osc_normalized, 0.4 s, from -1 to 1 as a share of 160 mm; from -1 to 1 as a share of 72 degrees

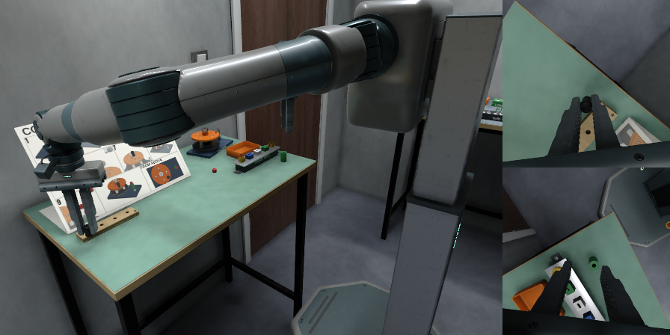R 410 -63 126, 0 0 -100, -75 66 0, 45. L 533 650 52, 0 0 -100, 71 71 0, 17. Base. Camera -195 936 514, 55 -71 -43, -80 -60 -3

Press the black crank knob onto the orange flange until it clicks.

[0.002, -0.001, -0.003, 0.000, 0.000, 0.000, 0.29, 0.103, -0.532, 0.142, 0.002, 0.000, -0.204, 0.99, 0.000, 0.000, 0.000]
